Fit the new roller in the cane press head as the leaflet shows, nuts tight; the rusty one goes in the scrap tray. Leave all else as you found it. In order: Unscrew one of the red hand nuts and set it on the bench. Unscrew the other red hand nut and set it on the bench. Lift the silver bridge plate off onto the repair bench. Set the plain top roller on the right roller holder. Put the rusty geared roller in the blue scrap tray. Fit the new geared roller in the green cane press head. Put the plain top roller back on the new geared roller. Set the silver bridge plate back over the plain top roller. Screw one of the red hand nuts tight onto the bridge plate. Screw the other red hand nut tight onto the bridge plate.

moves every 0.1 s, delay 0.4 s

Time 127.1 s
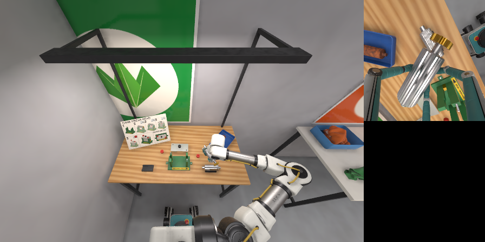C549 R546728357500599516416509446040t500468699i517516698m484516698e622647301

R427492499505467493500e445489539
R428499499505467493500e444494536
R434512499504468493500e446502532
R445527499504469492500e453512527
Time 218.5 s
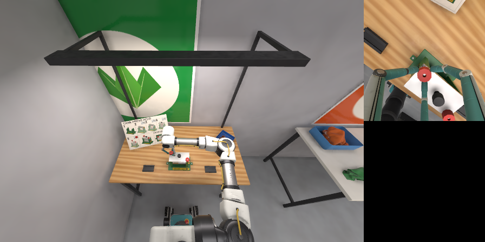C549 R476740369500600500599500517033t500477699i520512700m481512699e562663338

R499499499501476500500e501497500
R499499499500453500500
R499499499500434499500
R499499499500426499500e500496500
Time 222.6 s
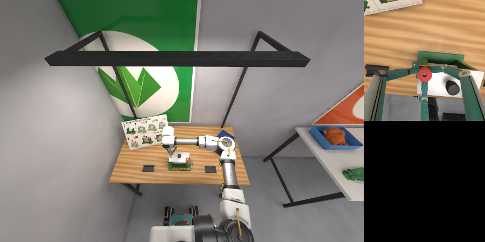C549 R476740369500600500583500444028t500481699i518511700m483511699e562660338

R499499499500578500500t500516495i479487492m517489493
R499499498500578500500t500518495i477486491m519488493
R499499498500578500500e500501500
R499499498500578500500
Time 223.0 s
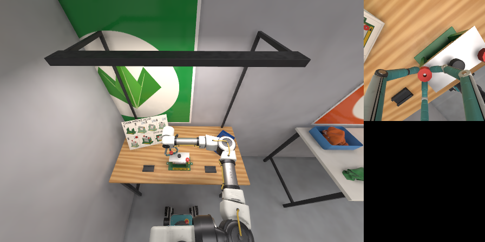C549 R476740369500600500512500401028t500481699i518511700m483511699e562660338

R499499498500578500500
R499499498500578500500e500502500
R499499498500578500500
R498499498500578500500
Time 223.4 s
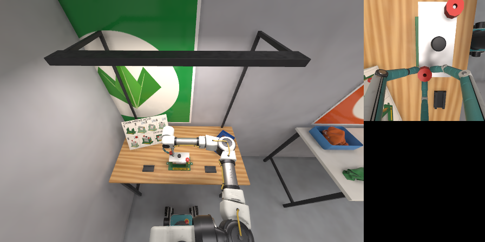C549 R476740369500600500431500427027t500481699i518511700m483510699e562660338

R498499499501578500500e500501500
R498499499501578500500
R498499499501578500500
R498499499500578500500e500503500
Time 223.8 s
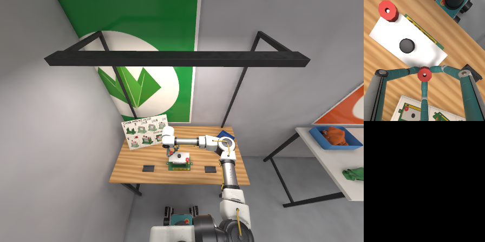C549 R476740369500600500402500518027t500481699i518511699m483510699e562661338

R498499499500578500500
R498499499500578500500e500501500
R498499499501578500500
R498499499501578500500
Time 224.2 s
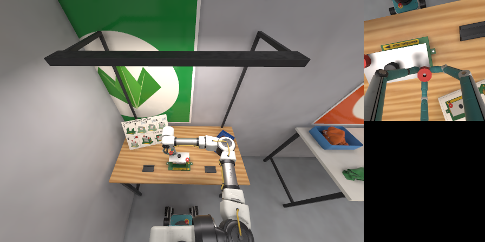C549 R476740369500600500442500581027t500480699i518511699m483510699e562661338

R499499499501578500500e501502500
R499499500501578500500
R499499500501578500500i479485492m520487492
R499499500501566500500t500509498i489493497m510493497e501501500
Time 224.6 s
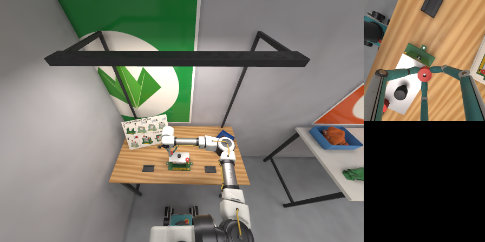C549 R476740369500600500525500597027t500481699i517511699m483510699e561662338

R499499500500544500500t500501500i499500500m500500501
Rt500499500i501500500m499501500
R499499499500508500500t500499500i501501500m499501500
Rt500498499i502501499m499501499
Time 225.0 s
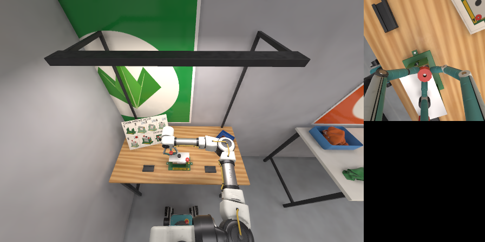C549 R476740369500600500590500543027t500481699i518511700m483510699e562663338

Rt500498500m498501500
Rt500493500i505503500m494503500
Ri505502500m495502500
hold
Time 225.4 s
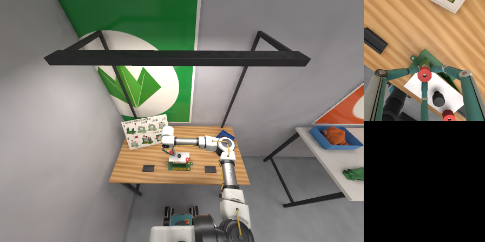C549 R476740369500600500599500516032t500478700i519512700m480512700e562662338

R499499499500486500500
R499499499500463500500
R499499499500441500500
R499500499500429500500e500498500
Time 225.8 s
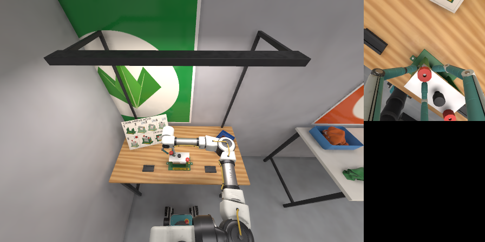C549 R476740369500600500599500515044t500472700i524515699m475514700e562662338

R499500499500424500500
R499499499500422500500
R499499499500422500500e500499500
R499499499500422500500
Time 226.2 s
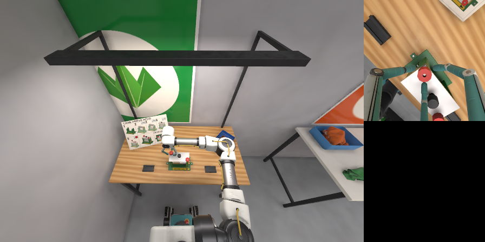C549 R476739369500600500584500554045t500471700i525515699m475514699e562662338

R499499499500422499500
R499499499500422499500e500497500
R499499499500422500500
R499499499500422500500
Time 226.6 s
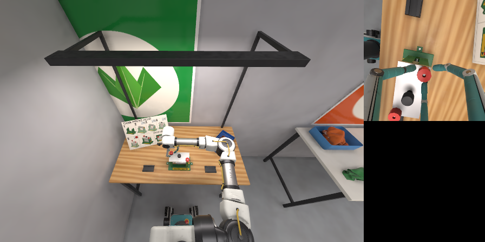C549 R476740369500600500513500599045t500471700i525515699m475514699e562662338

R499499498500422500500e501496500
R499499498500422499500
R499499499500422499500
R499499499500422499500
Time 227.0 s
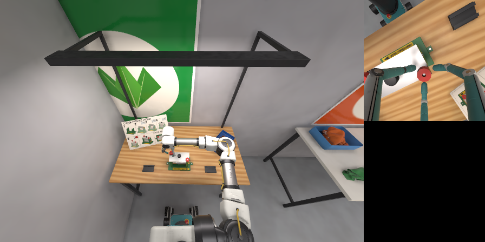C549 R476740369500600500431500573045t500471700i525515699m475514699e562661338

R499499499500422500500e500500500
R499499499500422500500
R499499499500422500500
R499499499500422499500
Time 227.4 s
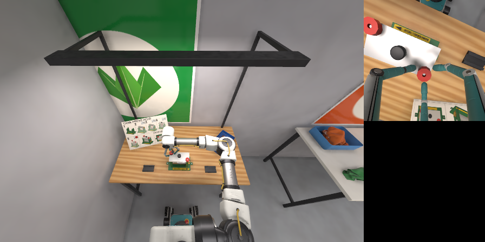C549 R476740369500600500400500493045t500471700i525515699m475514699e562660338

R499499499500422499500e500498500
R499499499500422500500
R499499498500422500500
R499499498500422500500e501498500
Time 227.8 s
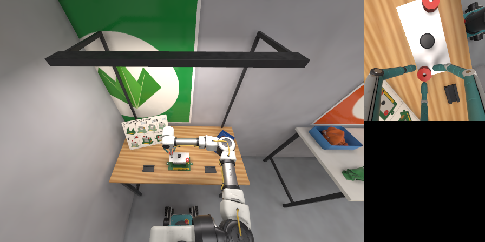C549 R476741369500600500441500419045t500471700i525515699m475514699e562661338

R499499499500422500500
R499499499500422500500
R499499499500435500500t500506500i496497500m505497500
R499499499500457500500t500511500i491494500m510495500
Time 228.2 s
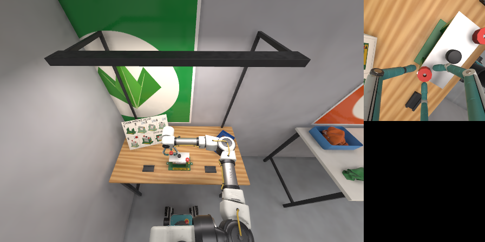C549 R476740369500600500525500403045t500471700i525515699m475514699e562660338

R499499499500479500500t500511500i490494500m510495500
Rt500504499i496498499m504498499
Rt500508497i490494496m511494496
Rt500514494i482489492m519489492
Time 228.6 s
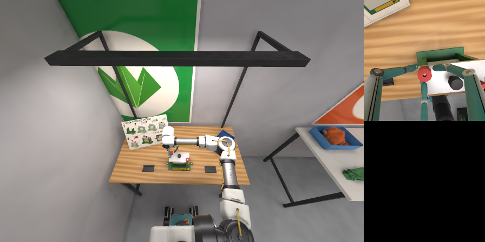C549 R476740369500600500588500452038t500475700i523513699m478513699e562660338

Rt500515495i481487493m520489492
hold
R499498499500504500500i482487493
R499498499501524500500e501498500
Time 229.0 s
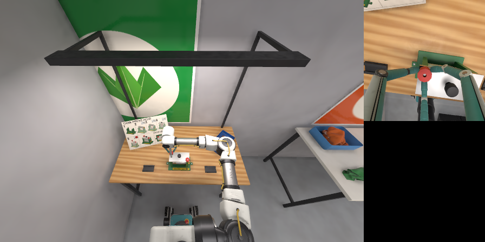C549 R476740369500600500593500463028t500480699i518511699m482510699e562660338

R499498499501548500500
R499498499501566500500e500498500
R499498499500575500500
R499498499500577500500
R499498499500578500500e500500500
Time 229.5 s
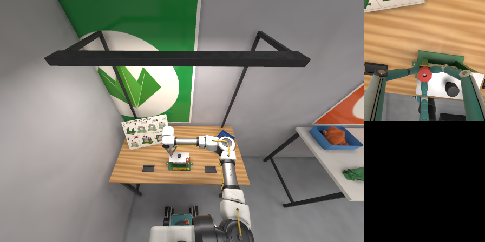C549 R476740369500600500587500451027t500481699i518510699m483511699e562660338

R499498499500578500500
R499498499500578500500
R499498498500578500500e500501500
R499499498500578500500i480489492m517488493
